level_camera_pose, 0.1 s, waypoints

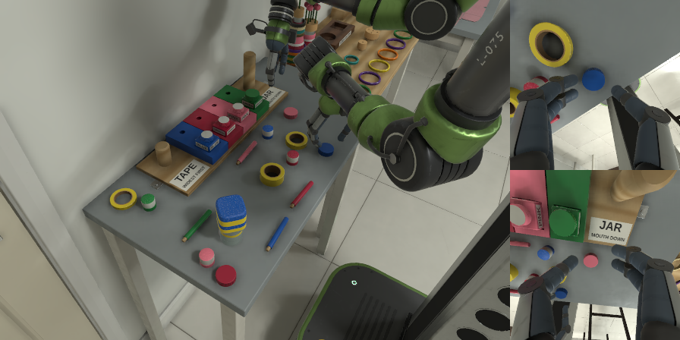R 73 577 908, 0 100 0, 30 0 96, 47, tips 0 -33 145, 12 31 146, -12 31 147. L 209 641 727, 0 100 0, 97 0 23, 47, tips 0 32 146, 12 -32 147, -12 -31 147. Base. Camera 689, 2 72 69, 100 -3 0
R518644477500600500530500596047t500500500i500500500m500500500 L552660432500600500597500523047t500500500i500500500m500500500 B500500500

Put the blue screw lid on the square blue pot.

R518644477500600500530500596048 L552668432500600500597500522046 B500499500
